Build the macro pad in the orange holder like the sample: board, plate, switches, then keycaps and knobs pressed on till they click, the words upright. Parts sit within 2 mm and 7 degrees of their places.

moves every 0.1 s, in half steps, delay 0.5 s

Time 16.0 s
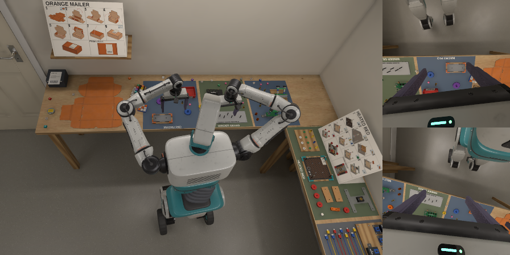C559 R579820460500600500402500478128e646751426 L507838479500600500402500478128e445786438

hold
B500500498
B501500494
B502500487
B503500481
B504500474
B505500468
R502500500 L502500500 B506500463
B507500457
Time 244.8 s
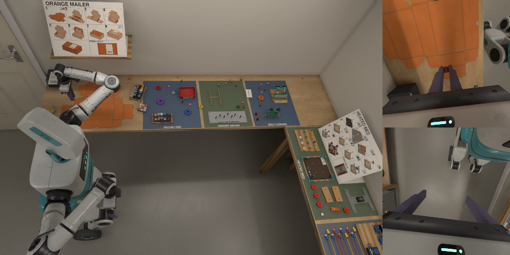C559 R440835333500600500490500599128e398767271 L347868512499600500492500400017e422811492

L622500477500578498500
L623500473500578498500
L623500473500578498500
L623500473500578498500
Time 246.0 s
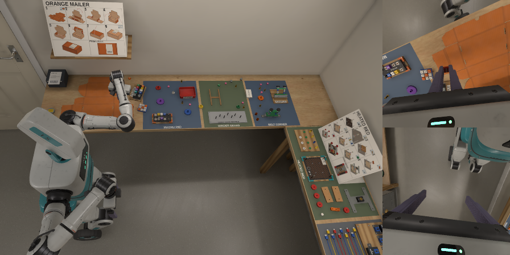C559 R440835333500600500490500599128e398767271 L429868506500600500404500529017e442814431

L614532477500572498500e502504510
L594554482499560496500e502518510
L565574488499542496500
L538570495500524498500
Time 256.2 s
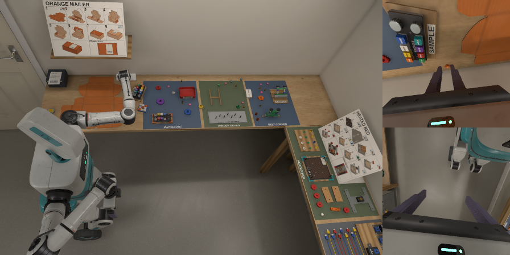C559 R440835333500600500490500599128e398767271 L423885566496582557400501491027e442834452

L495502580488548500500
L491504595484560501500
L491508593486560503500
L490516579491552504500
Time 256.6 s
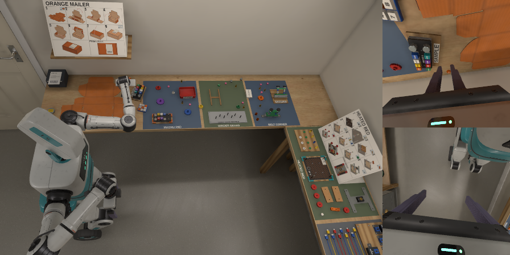C559 R440835333500600500490500599128e398767271 L424882558498583556400500495027e442831449

L494534554494536503500
L497552529496520501500e467514543
L500554512500508500500
L500542502
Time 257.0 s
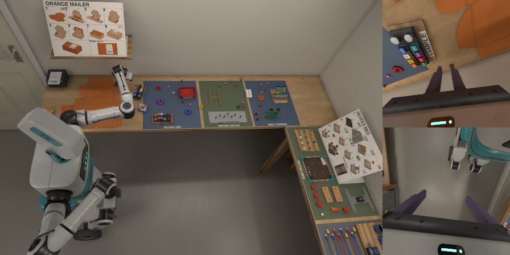C559 R440835333500600500490500599128e398767271 L422883576515588544405500532027e433826478

L500528500
L500518500
hold
hold
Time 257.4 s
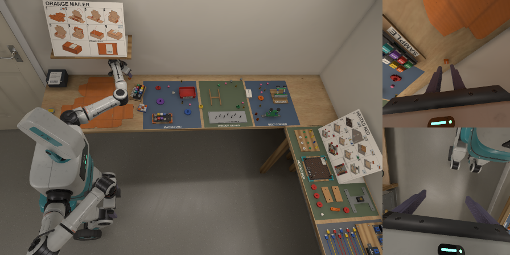C559 R440835333500600500490500599128e398767271 L421892586523591535416501554027e425829490

hold
L502502500498500500473
hold
hold
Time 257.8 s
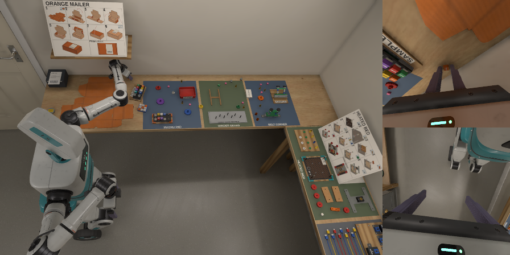C559 R440835333500600500490500599128e398767271 L421897586523590536416500554027e425831490

L502502500
hold
hold
L500496500
L500486500
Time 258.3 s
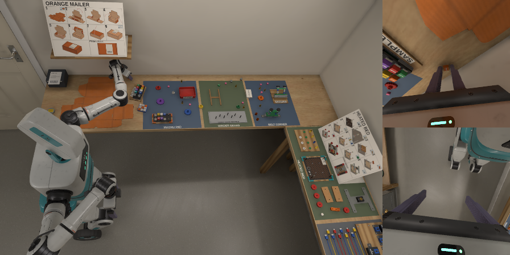C559 R440835333500600500490500599128e398767271 L421897586523591536416500554017e425831490

L500466498
L499442496
L494442481
L486462458
L483492442e529490460
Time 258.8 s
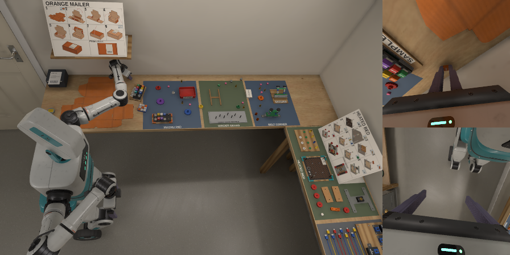C559 R440835333500600500490500599128e398767271 L421896586523591535416500554017e425830490

L482518438e530500454
L484538450
L491546473
L496542491
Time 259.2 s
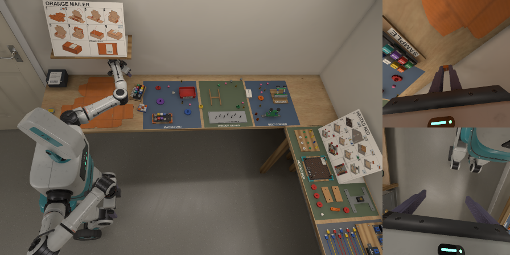C559 R440835333500600500490500599128e398767271 L420886583523591536416500554017e428826486

L499532496
L500522500
L500514500
L500506500
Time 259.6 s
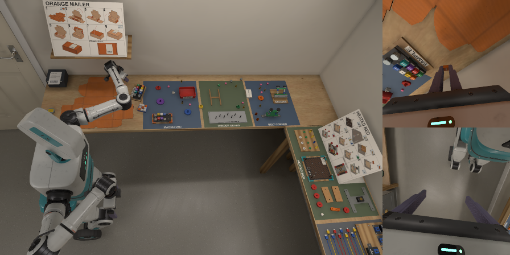C559 R440835333500600500490500599128e398767271 L417890571523590536416500554017e433828479

hold
hold
L500502500500500500510
hold
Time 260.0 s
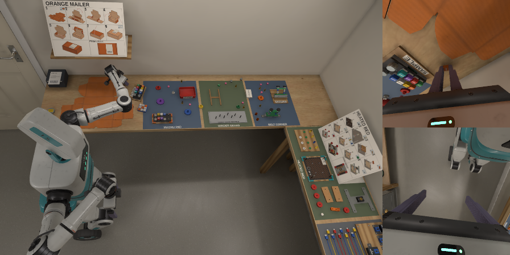C559 R440835333500600500490500599128e398767271 L416897571523591535416500554017e433831479

hold
hold
L498494502
L498482502
L500462500498500500500
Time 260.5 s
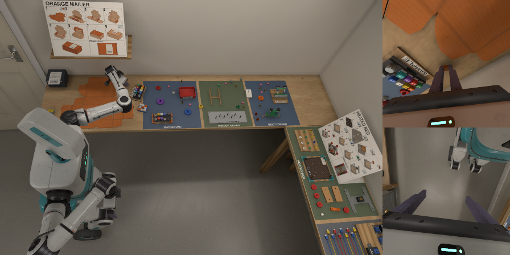C559 R440835333500600500490500599128e398767271 L417897570523591535416501554024e433831479

L500444500494500503500
L502448500485500509500
L500474498471500518500
L497494496467500520500
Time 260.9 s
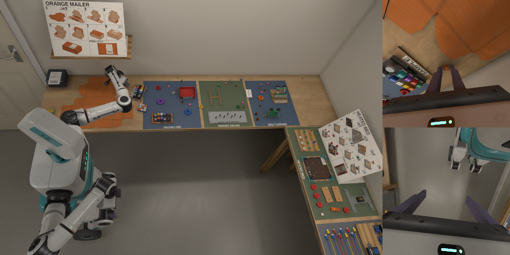C559 R440835333500600500490500599128e398767271 L416895571523591535416500554027e433830479

L496500499475500517500
L498500498485500509500
hold
hold
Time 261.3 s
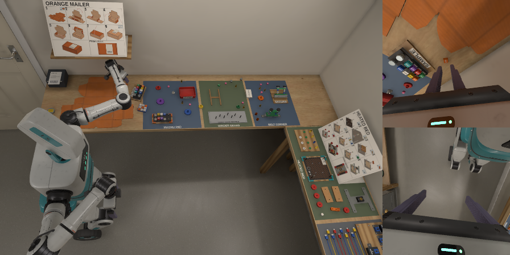C559 R440835333500600500490500599128e398767271 L417886570516596524416501554027e430825483

L502500500
hold
hold
hold
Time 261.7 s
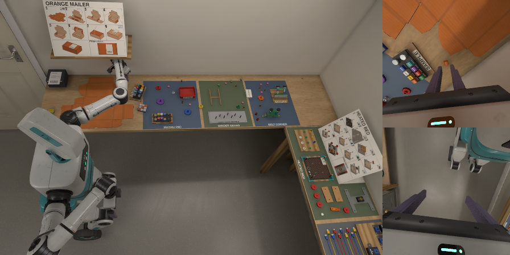C559 R440835333500600500490500599128e398767271 L416886570508599511415500553027e426824489

hold
L500508500500502502500
L500518500
L500532500500502500500e501512496
L500542500e501512496
L502542500500502500500
L500536500
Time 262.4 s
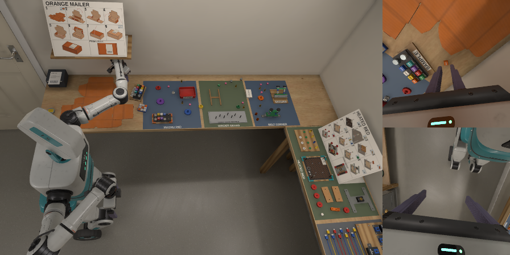C559 R440835333500600500490500599128e398767271 L416886570508599512416500554027e426825489

L500524500
L500514500
L500506500
hold
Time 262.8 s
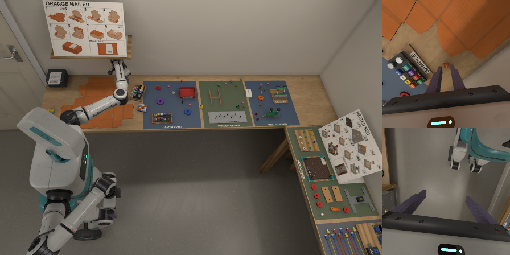C559 R440835333500600500490500599128e398767271 L416894570508599512416500555027e426828489

hold
L500504500500500500473
hold
hold
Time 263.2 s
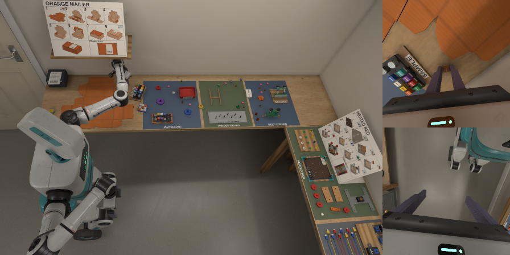C559 R440835333500600500490500599128e398767271 L416898570508599512417500555027e426830488

hold
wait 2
L498496502
L498484502
L501472496
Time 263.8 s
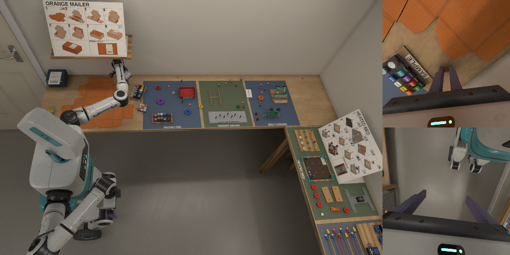C559 R440835333500600500490500599128e398767271 L416898570508599512417500556017e426830488

L501466484
L503474461
L506488434
L509496409
L510492392e547492406
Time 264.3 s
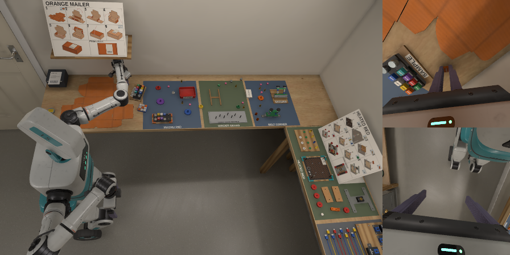C559 R440835334500600500490500599128e398767271 L416896570508599512417500555017e427828488

L511476398
L511454419
L519452439498506500500
L536472453498516500500
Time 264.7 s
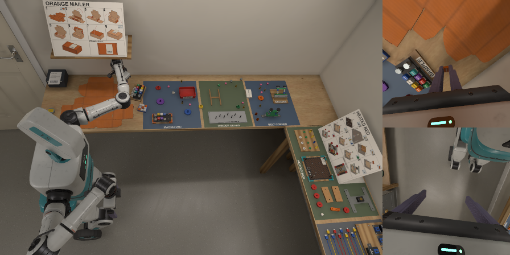C559 R440835333500600500490500599128e398767271 L417891559508599513417500555017e435827476

L561488456498528500500
L586496447498538500500
L602500438500546500500
L607502433500548500500
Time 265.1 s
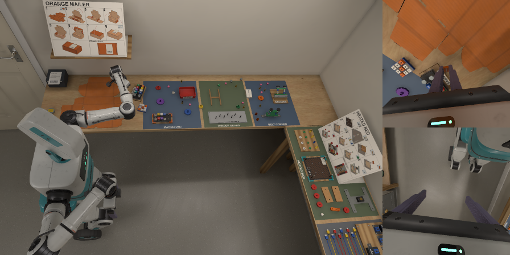C559 R440835333500600500490500599128e398767271 L420884539508599513417500556017e441823459

L609500431500548500500
L609500431498550498500e500496445
L605500433498548498500e496494458
L600500436500546498500e498496466
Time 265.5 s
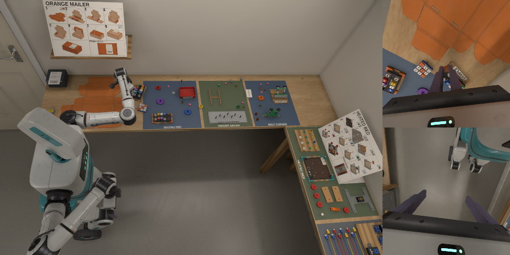C559 R440835333500600500490500599128e398767271 L435882528510599510433500574017e443823446

L584502448500538498500e495500474
L560506462500526498500e499500486
L535514479500516498500e500502492
L515522491
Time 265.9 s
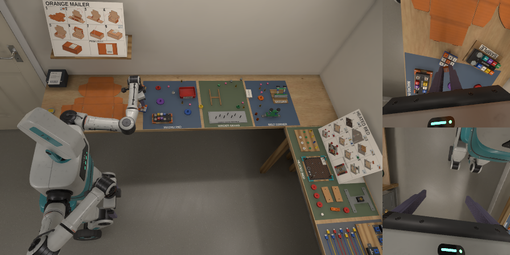C559 R440835333500600500490500599128e398766271 L459882513513599505465500594017e443823434

L504520499
L500510502500500500500
L498502500
hold
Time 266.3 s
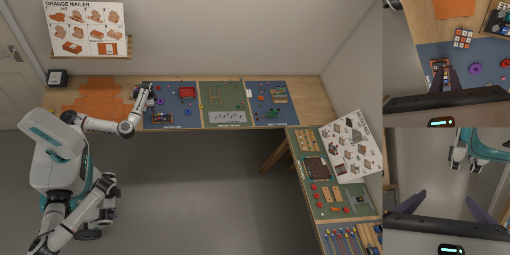C559 R440835333500600500490500599128e398767271 L475883502514599502490500599017e442823430

hold
hold
hold
hold
